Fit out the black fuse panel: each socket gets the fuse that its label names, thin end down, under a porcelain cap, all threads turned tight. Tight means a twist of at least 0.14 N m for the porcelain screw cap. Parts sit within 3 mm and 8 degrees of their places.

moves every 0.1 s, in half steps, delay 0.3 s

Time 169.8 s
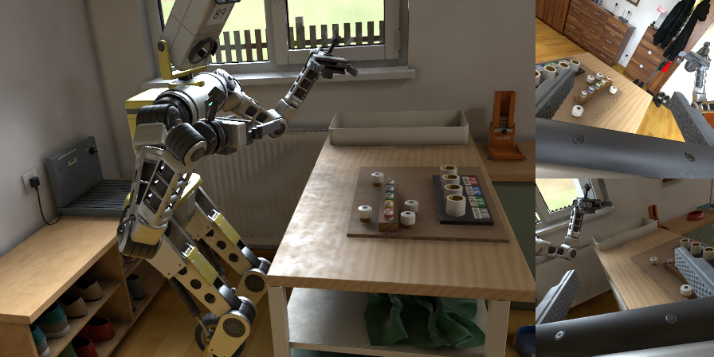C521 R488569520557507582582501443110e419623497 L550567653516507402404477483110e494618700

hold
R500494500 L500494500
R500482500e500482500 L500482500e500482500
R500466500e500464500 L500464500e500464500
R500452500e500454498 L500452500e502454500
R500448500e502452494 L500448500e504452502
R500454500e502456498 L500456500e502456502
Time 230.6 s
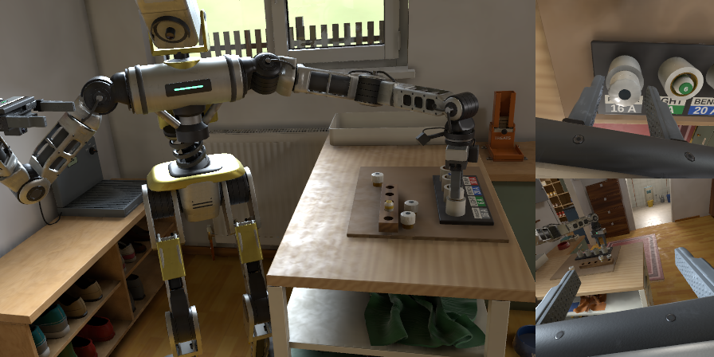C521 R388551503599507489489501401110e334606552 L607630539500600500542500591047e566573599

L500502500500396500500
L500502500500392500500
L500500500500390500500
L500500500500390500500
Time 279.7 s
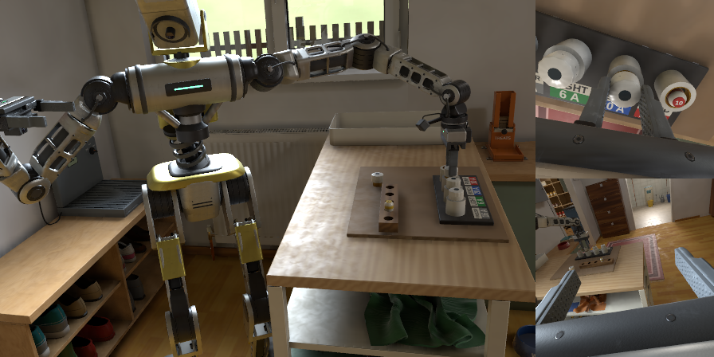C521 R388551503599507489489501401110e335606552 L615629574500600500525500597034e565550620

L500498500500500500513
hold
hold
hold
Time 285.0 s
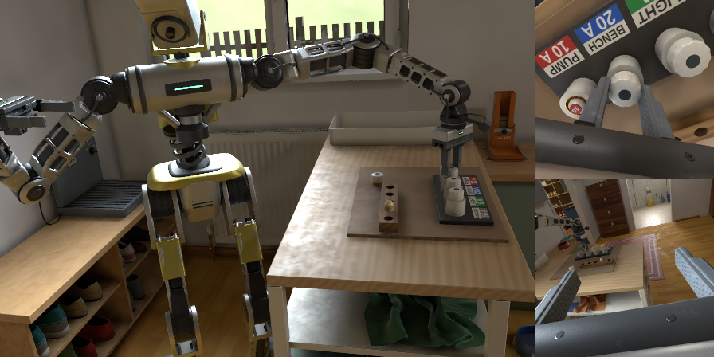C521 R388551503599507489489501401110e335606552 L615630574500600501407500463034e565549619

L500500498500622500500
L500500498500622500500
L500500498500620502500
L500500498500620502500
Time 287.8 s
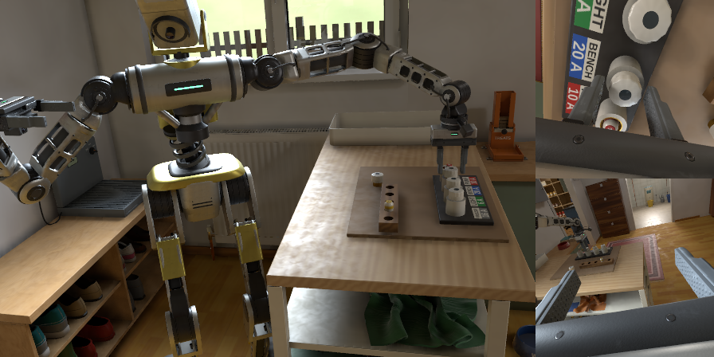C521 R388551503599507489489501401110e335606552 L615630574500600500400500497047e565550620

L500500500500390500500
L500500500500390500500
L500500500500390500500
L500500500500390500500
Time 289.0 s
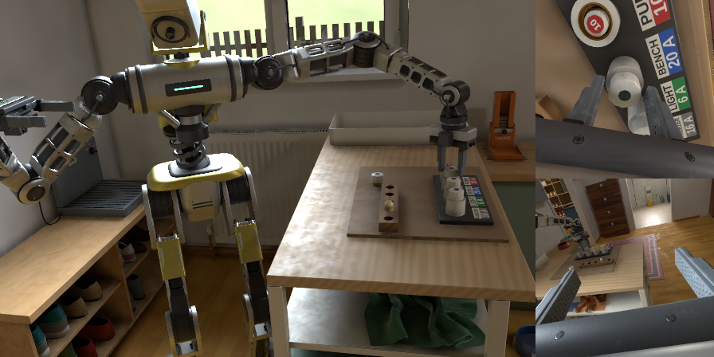C521 R388551503599507489489501401110e334606552 L615630574500600500579500438047e565548619

hold
hold
L500500500500502500478
hold
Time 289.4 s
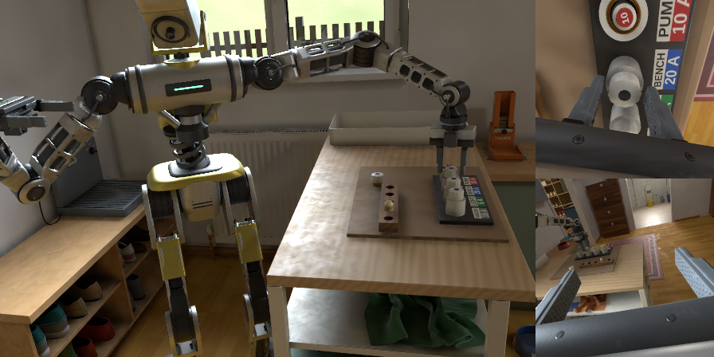C521 R388551503599507489489501401110e334606552 L615630574500600500589500454047e565548619

hold
hold
L500500500500508500500
L500500500500548500500
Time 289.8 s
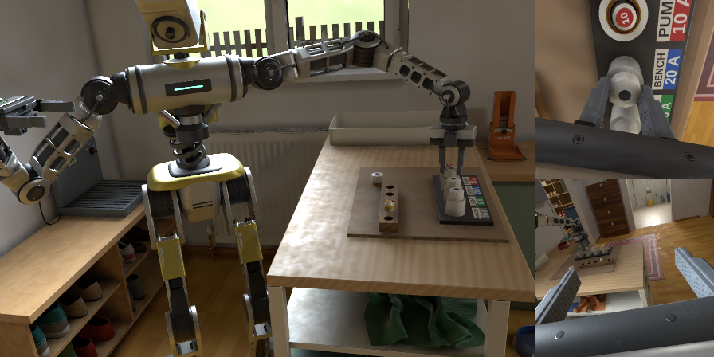C521 R388551503599507489489501401110e334606552 L615630574500600500589500454034e565547619

L500500500500592500500
L500500500500614500500
L500500500500618500500
L500500500500618500500
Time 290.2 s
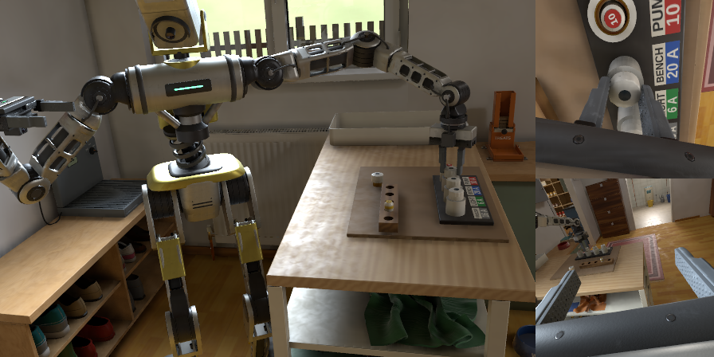C521 R388551503599507489489501401110e334606552 L615630574500600500567500426034e565548619

L500500500500620500500
L500500500500620500500
L500500500500618500500
L500500500500618500500
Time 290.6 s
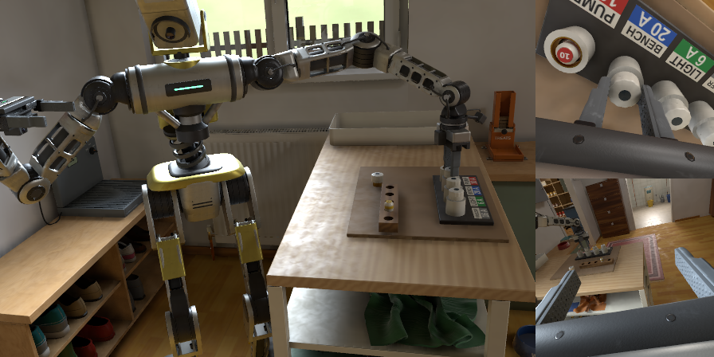C521 R388551503599507489489501401110e334606552 L615630574500600500485500401034e565548619

L500500500500618500500
L500500500500620500500
L500500500500620500500
L500500500500618500500
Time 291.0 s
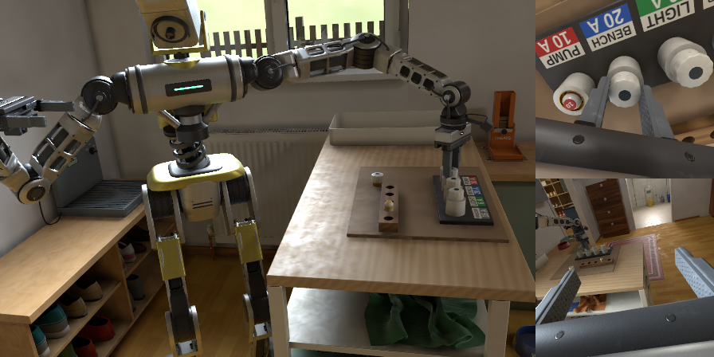C521 R388551503599507489489501401110e334606552 L615630574500600500414500448034e566549619

L500500500500618500500
L500500500500618500500
L500498500500618500500
L500498500500612500500
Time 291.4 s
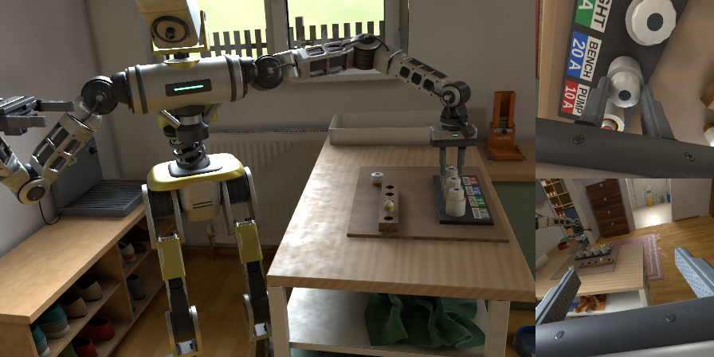C521 R388551503599507489489501401110e334606552 L615630574500600500406500534034e566550619

L500498500500604500500
L500498500500588500500
L500498500500570500500
L500498500500542500500
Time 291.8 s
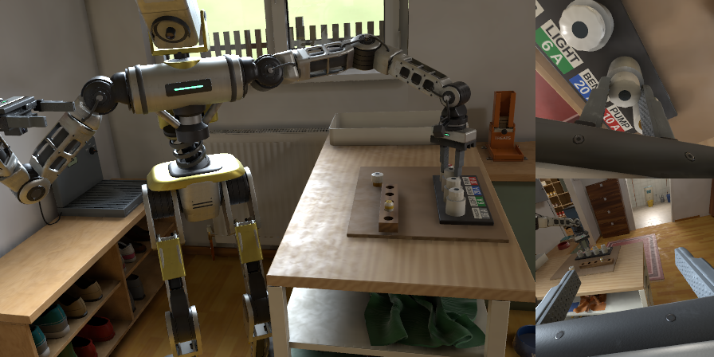C521 R388551503599507489489501401110e334606552 L615631574500600500461500592034e566550619

hold
hold
hold
L500500500500502500516
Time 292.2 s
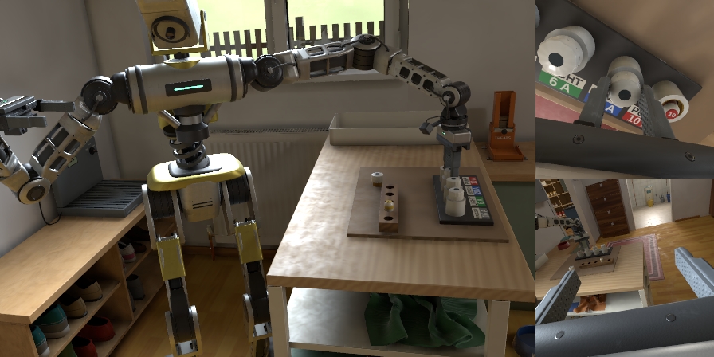C521 R388551503599507489489501401110e334606552 L615630574500600500493500600034e566550620

hold
hold
hold
hold
hold
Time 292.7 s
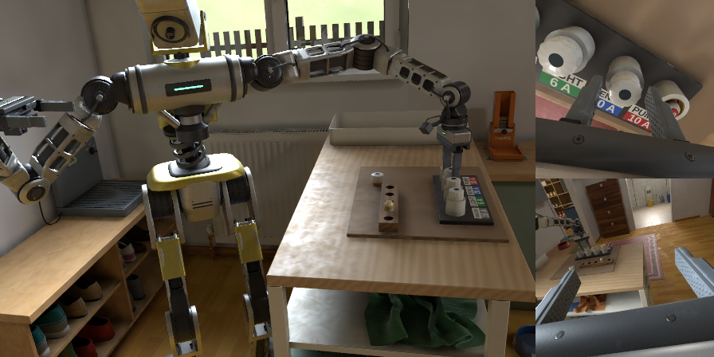C521 R388551503599507489489501401110e334606552 L615630574500600500493500600050e566550620

L498476500500480500500
L494454502500458500500e495474512
L469452518500434500500e483440527
L440468537500416500500
L420484548500406500500
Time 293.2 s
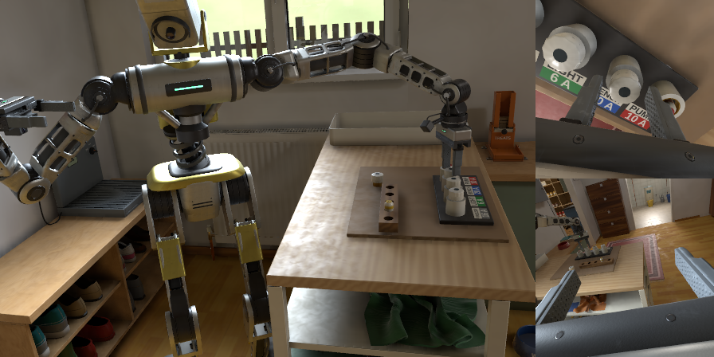C521 R388551503599507489489501401110e335605552 L615625574500600500479500598050e565547621

L414496550498404500500
L413502553500404500500
L413502553500404502500
L412500551500404502500
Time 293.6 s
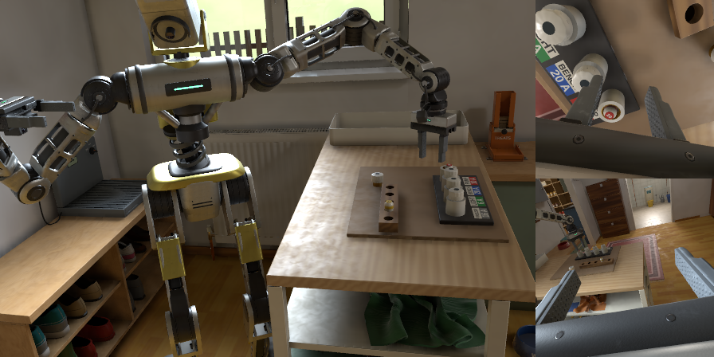C521 R388551503599507489489501401110e335606552 L599621583501600500423501564050e557527628

L414502548500404502500
L418516546500406500500
L430532542500410500500
L455542526500430502500
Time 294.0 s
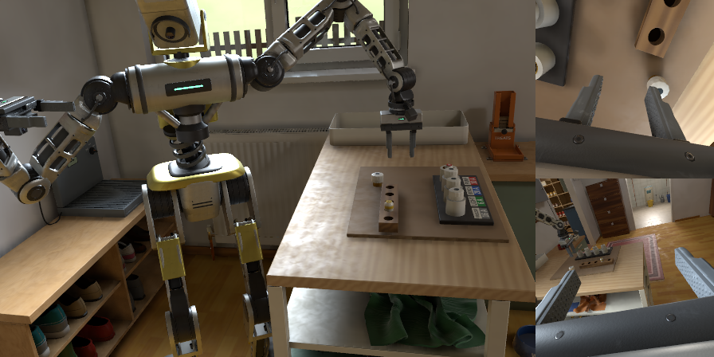C521 R388551503599507489489501401110e335606552 L580622594500600500400500497050e548512628

L483544511500454502500
L496530502500476500500
hold
hold
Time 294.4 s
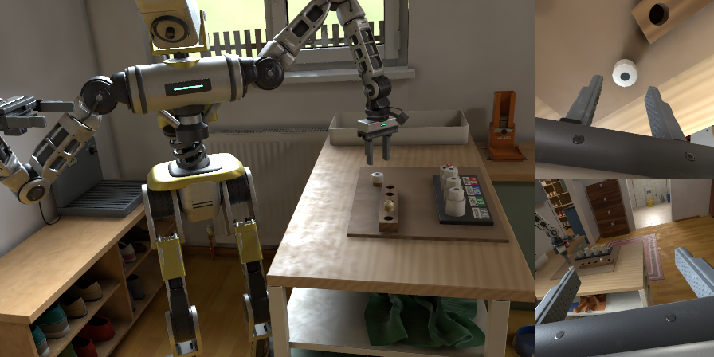C521 R388551503599507489489501401110e335606552 L570630600500600500415500447050e548509620

hold
L500520500
L500538500
L500546498
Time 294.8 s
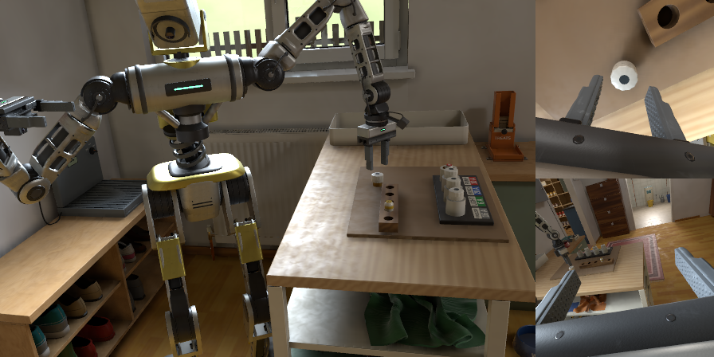C521 R388551503599507489489501401110e335605552 L570631600500600500417500444050e549509619

L502540498
L500524500
hold
L500500500
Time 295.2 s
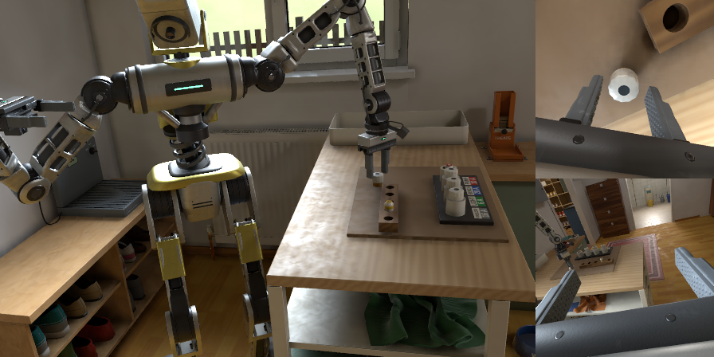C521 R388551503599507489489501401110e335606552 L570640600500600500417500444050e555515614

L500500500
L500500500500500500475
hold
hold
hold
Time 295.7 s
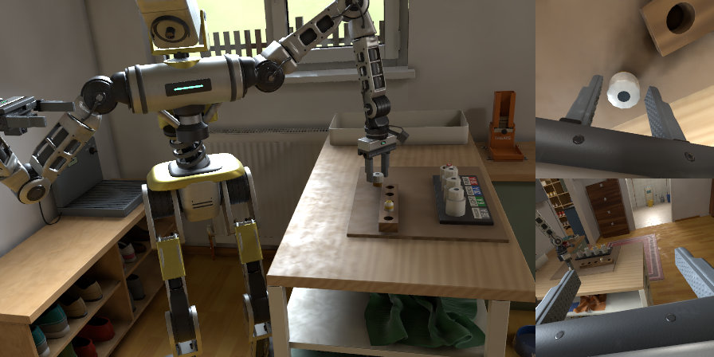C521 R388551503599507489489501401110e335606552 L570641600500600500417500444050e556516613

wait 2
L500474500500484500500
L500446500500462500500
L500424500500430500500
L506418500500402500500
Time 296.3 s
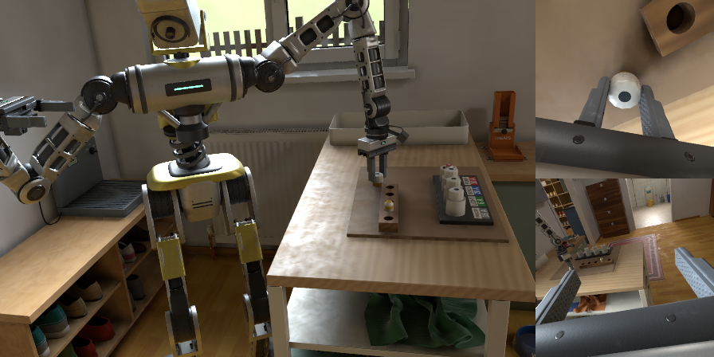C521 R388551503599507489489501401110e335606552 L570641600500600500417500444034e556516613

L526426495500390500500
L550442489500388500500
L571468486500388502500
L585492484500388500500
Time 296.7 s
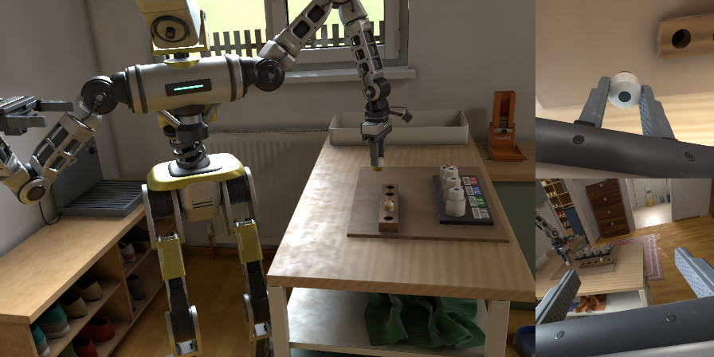C521 R388551503599507489489501401110e335606552 L571624600500600500463500407034e544503615

L589504483500388500500
L589504483500388498500
L589502483500388498500
L589504483500388498500
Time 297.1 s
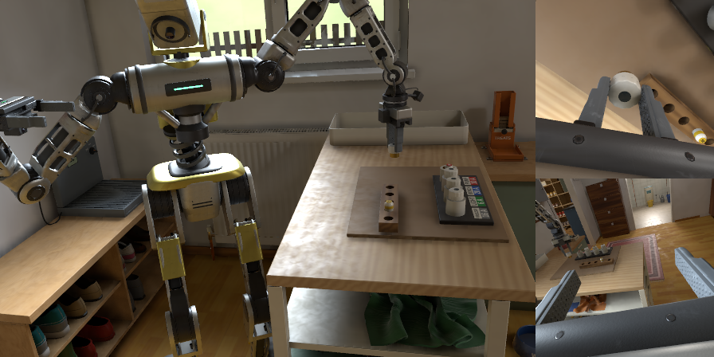C521 R388551503599507489489501401110e335606552 L587618597500600500545501411034e548505606

L589506483500388498500
L585508484500392498500
L567518487498412498500
L544526492498436498500
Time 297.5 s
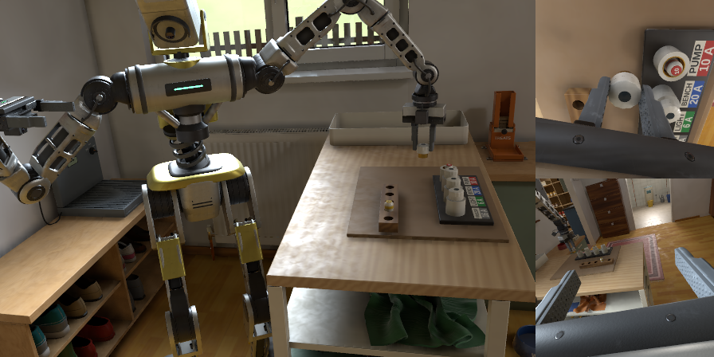C521 R388551503599507489489501401110e335606552 L606619594500600501597500475034e556515595

L522518497500464500500
L506506500
L500500500
hold
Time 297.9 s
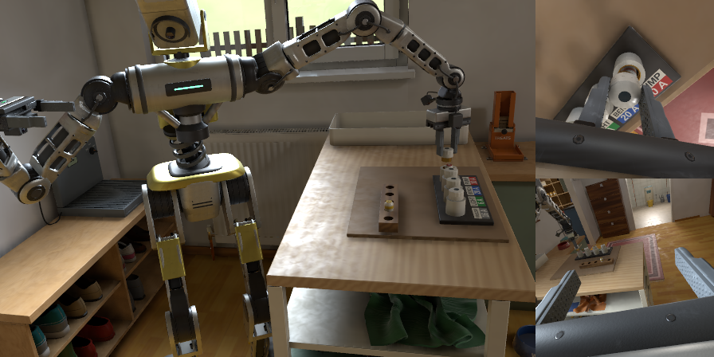C521 R388551503599507489489501401110e335606552 L618623591500600500595500530034e560525591

L500500500
L500510502
L500520502
L500524502
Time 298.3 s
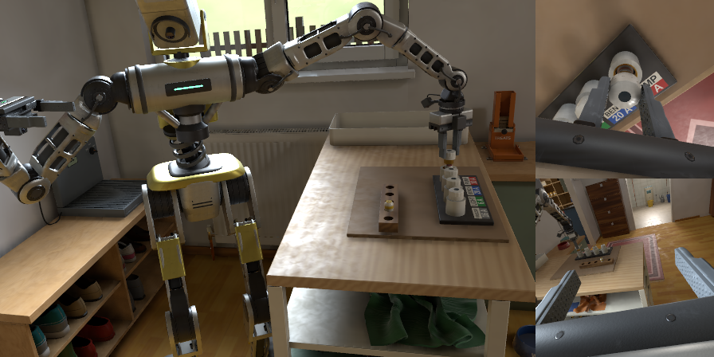C521 R388551503599507489489501401110e335606552 L619624591500600500594500535034e561526590

L500522500500506500500
L498514500500542500500
L498506500500582500500
L498504500500602500500
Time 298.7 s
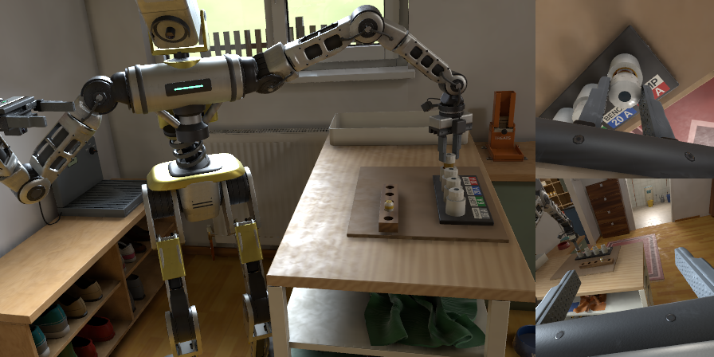C521 R388551503599507489489501401110e335605552 L619628591500600500594500535034e562529591

L498504500500606500500
L498504500500606500500
L498504500500606500500
L498504500500606500500
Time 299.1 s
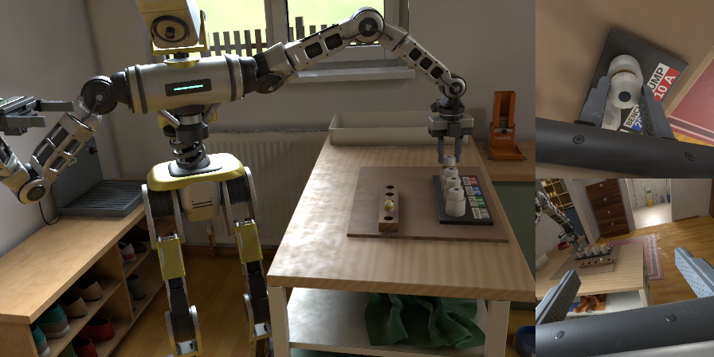C521 R388551503599507489489501401110e335606552 L619628591500600500597500476034e563529597

L498504500498606502500
L498504500500606502500
L498504502500606500500
L498504502500608500500
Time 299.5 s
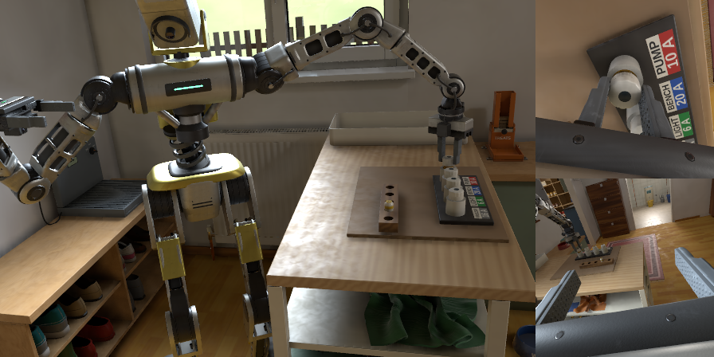C521 R388551503599507489489501401110e335606552 L619629591501600500551500414034e563530604

L498504502500608502500
L498504502500606502500
L498504502500606500500
L498502502500606500500
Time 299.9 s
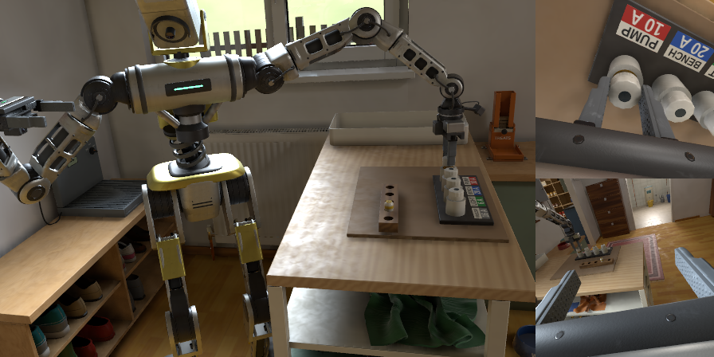C521 R388551503599507489489501401110e335606552 L619629591501600500475500403034e563532610

L498502502500606502500e501510514
L498502502502606502500
L498502502502606500500
L500502502500606500500
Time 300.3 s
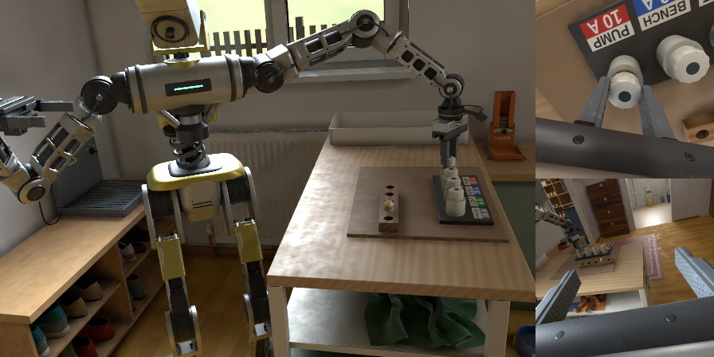C521 R388551503599507489489501401110e335606552 L619629591500600499414500449034e564534615

L500502502500604500500
L500502502500604500500
L500502502500606500500
L500502502500606500500
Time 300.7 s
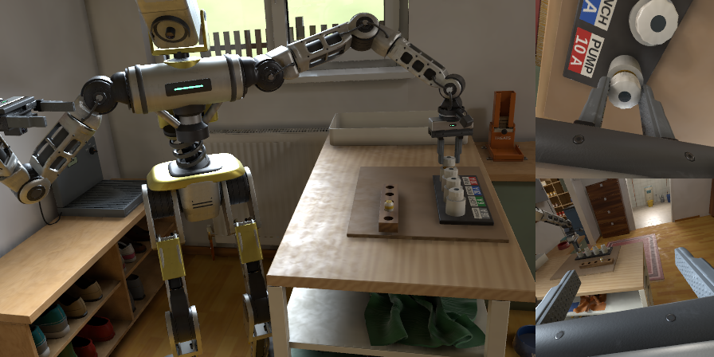C521 R388551503599507489489501401110e335605552 L619629591500600500403500526034e564536618

L500502502500598500500
L500502502500562500500
hold
hold
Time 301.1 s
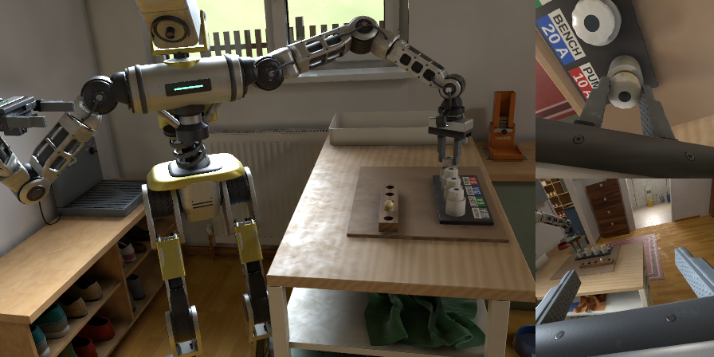C521 R388551503599507489489501401110e335605552 L619629591500600500450500586034e563539621

hold
L500500500500500500500
hold
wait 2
L500500500500500500500
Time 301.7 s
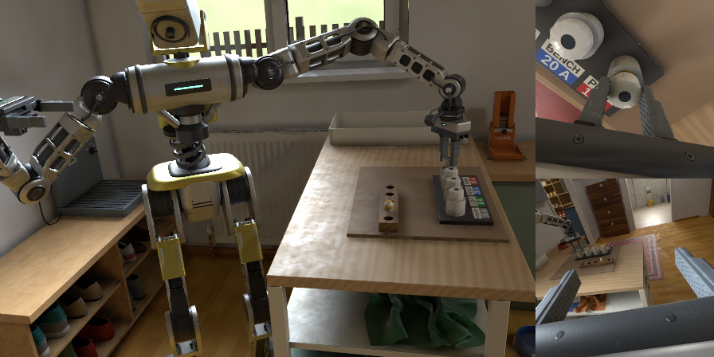C521 R388551503599507489489501401110e335606552 L619629591500600500467500594034e563539621

hold
hold
hold
L500500500500500500513
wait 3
L500500500500488500500
L500500500500448500500
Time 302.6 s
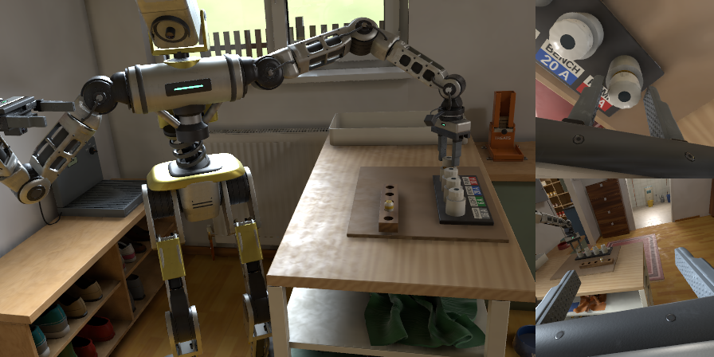C521 R388551503599507489489501401110e335605552 L619629591500600500467500594047e563539621

L500500500500410500500
L500500502500392500500
L500500502500388500500
L500500500500388500500
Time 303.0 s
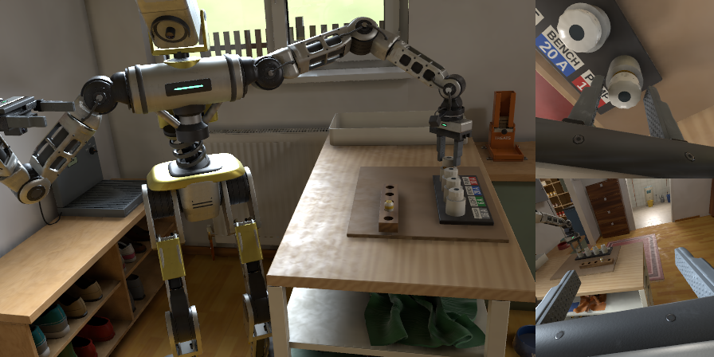C521 R388551503599507489489501401110e335605552 L619629591500600500444500583047e563539620

L500498498500390500500
L500498500500390500500
L500500500500390500500
L500500500500388500500
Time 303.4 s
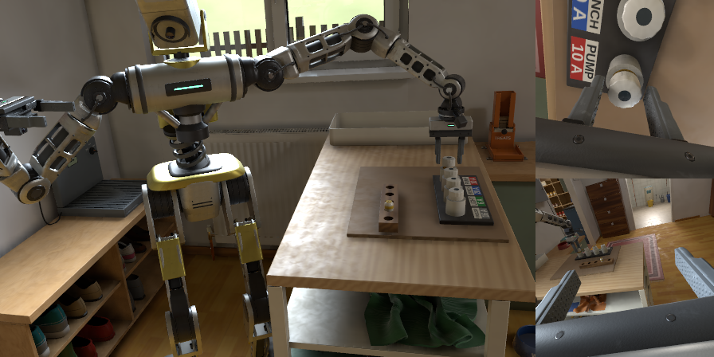C521 R388551503599507489489501401110e335605552 L619629592500600500400500504047e564536618

L500500500500388500500
L500500500500390500500
L500500500500390500500e499486472
L500500500500390500500
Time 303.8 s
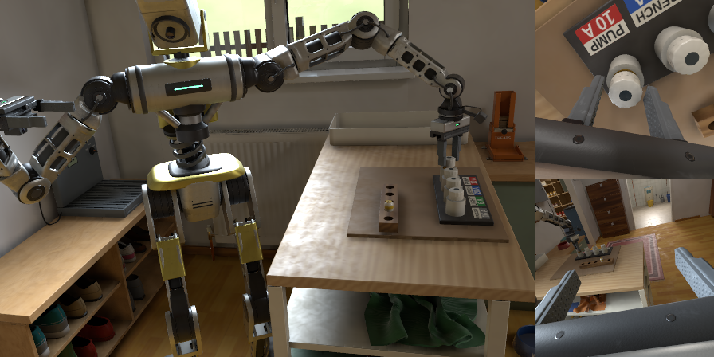C521 R388551503599507489489501401110e335605552 L619629592500600500430500429047e564534614

L500500500500390500500
L500500498500388500500
L500500500500388500500
L500500500500390500500
